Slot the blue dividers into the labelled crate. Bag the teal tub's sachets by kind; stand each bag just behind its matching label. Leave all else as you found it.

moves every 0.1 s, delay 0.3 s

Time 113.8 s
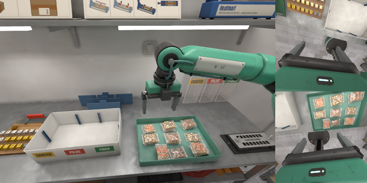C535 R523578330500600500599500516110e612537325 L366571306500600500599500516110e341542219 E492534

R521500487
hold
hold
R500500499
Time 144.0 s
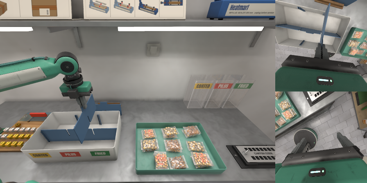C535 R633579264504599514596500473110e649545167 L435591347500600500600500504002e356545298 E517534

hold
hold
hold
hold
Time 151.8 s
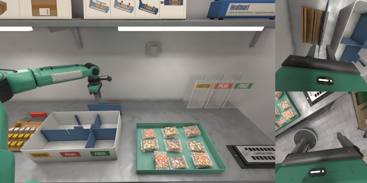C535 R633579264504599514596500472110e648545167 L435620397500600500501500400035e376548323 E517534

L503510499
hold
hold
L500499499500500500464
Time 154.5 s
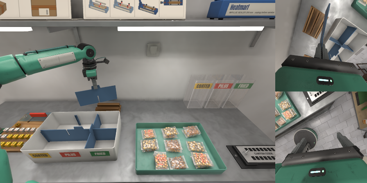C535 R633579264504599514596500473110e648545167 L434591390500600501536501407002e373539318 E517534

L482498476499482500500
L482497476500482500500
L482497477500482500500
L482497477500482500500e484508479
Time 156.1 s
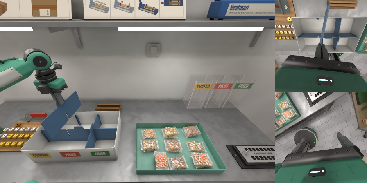C535 R633579264504599514596500473110e649545167 L404588351500600500599500489002e347560281 E517534

L499514498
L500513499
L500507499
hold
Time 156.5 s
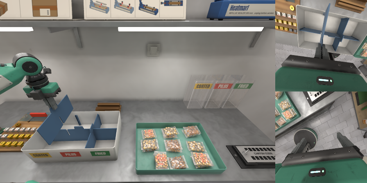C534 R634579264504599514596500473110e649545167 L400592346500600500600500504002e345565275 E517534

hold
hold
L500499499
hold
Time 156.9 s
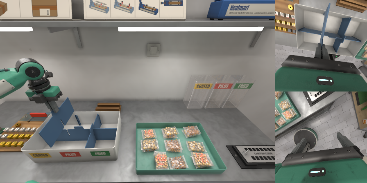C535 R634579264504599514596500473110e649545167 L400595345500600500600500504002e345566274 E517534

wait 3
L500503500499500500500
L500508500
L500512500e500506498
L499513499
L500513499
L500513498
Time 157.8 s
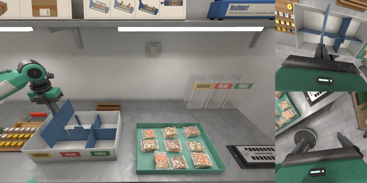C535 R633579264504599514596500473110e649545167 L400598346500600499600500504002e345566274 E517534

L500510498
L500508499
L500506499
L500503499
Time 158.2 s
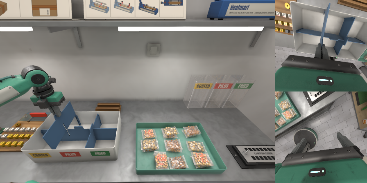C535 R634579264504599514596500473110e649545167 L400604346500600499600500504002e345568273 E517534

L500501499
hold
hold
hold
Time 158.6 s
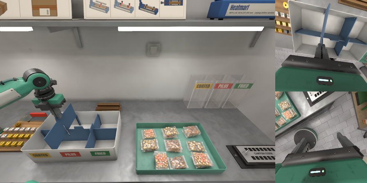C535 R634579264504599514596500473110e649545167 L400606346500600499600500504002e345568272 E517534

L500513499
L500527499
L500535498
L500535499
L500532499
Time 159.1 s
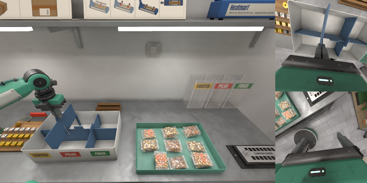C535 R633579264504599514596500473110e649545167 L400608346500600499600500504002e345568272 E517534

L499526499
L500518498
L500511498
L500505499
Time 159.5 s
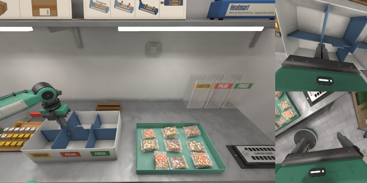C535 R634579264504599514596500473110e649545167 L400623346500600499600500504002e344568271 E517534

L500501499500500500533
L500500499
hold
hold
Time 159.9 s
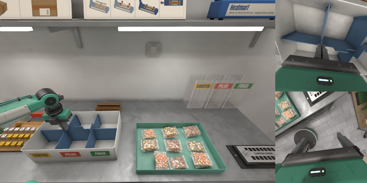C535 R633579264504599514596500473110e649545167 L400629346500600500600500504002e344568270 E517534

hold
hold
hold
hold
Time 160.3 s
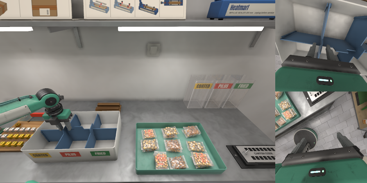C535 R634579264504599514596500472110e649545167 L400630346500600499600500504035e344568271 E517534

L500485499
L500471499
L500464498500501500500
L500463497501502500500
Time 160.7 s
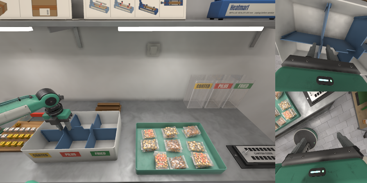C535 R634579264504599514596500473110e649545167 L400629346500600499600500504035e344568271 E517534

L502456495503505500500
L504450491504508499500
L505448487505510499500
L506449484505511500500e499505498
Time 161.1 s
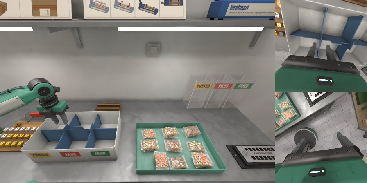C535 R633579264504599514596500473110e649545167 L400614345500600501600500501035e344568270 E517534

L509453477505512500500e500505499
L512459471505512499500e500506497
L512469469505510499500e501507497
L511479472504507500500
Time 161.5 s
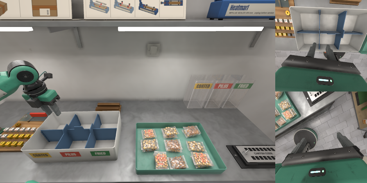C534 R634579264504599514596500472110e649545167 L403592340502600508599499486035e344569269 E517534

L507490483501504500500
L502497494
L500500499
hold
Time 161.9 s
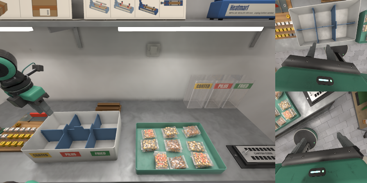C534 R634579264504599514596500473110e649545168 L408580328504599515596501473035e344572267 E517534

hold
hold
E492500
E468500
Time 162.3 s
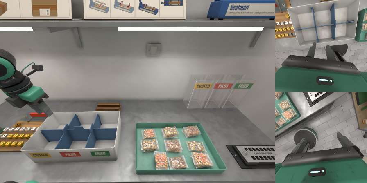C535 R634579264504599514596500473110e649545167 L408580327504599514596500473035e344572267 E517534

E437500
E414500
E411500
E430500
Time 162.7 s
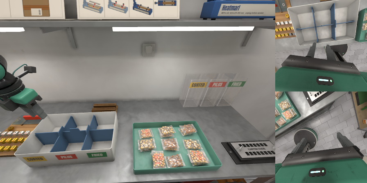C534 R631579273503599515598500479110e652545177 L401580321503599514598500479035e342572257 E513534

hold
hold
hold
hold
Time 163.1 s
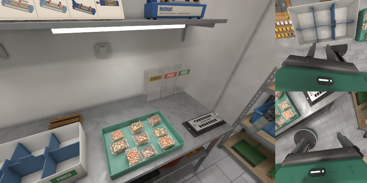C534 R608579314498599515599500513110e660545232 L376580282498599514599500514035e341572201 E494534

hold
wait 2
B500497503
B501487514
B502474530
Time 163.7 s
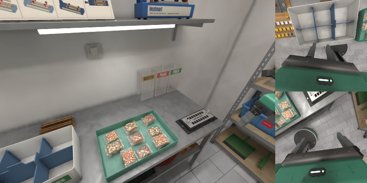C534 R604579318497599515599500517110e660545238 L374580277498599514598500517035e342572195 E491534

B504461545
B505450557
B506442566
B507439570
